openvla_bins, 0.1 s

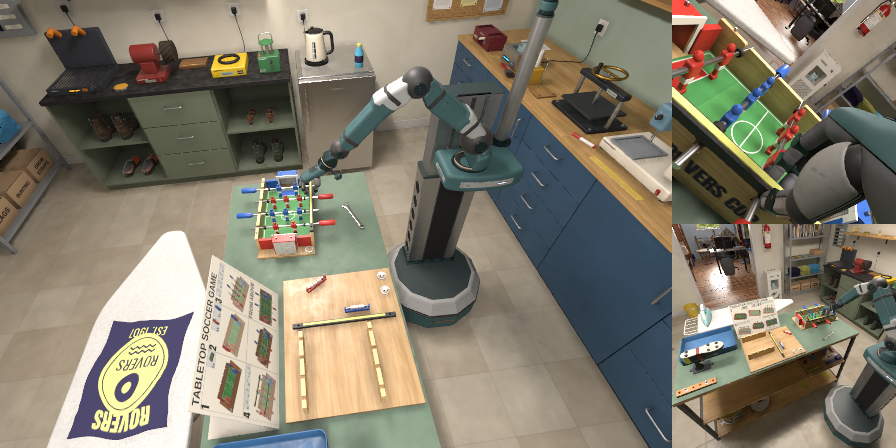R -107 -133 1427, -5 66 75, -100 3 -8, 10, tips 15 34 125, 21 58 125, 4 58 126. Base. Camera 1053, -4 -67 -74

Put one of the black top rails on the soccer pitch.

128 128 128 128 128 128 37 128 126 128 128 130 128 128 130 128 128 128 128
